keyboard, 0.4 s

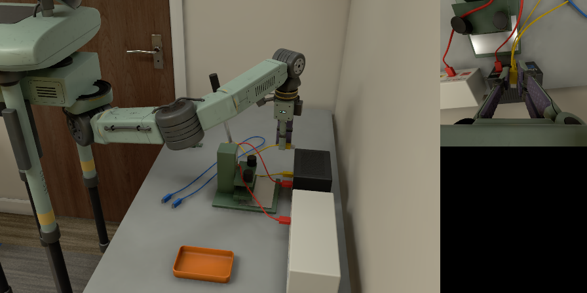R 183 653 1113, 1 100 0, 29 0 96, 14. Base. Camera 815, 0 51 86, 100 1 0

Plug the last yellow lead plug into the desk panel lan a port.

> a36 f2 s108 q3 x14
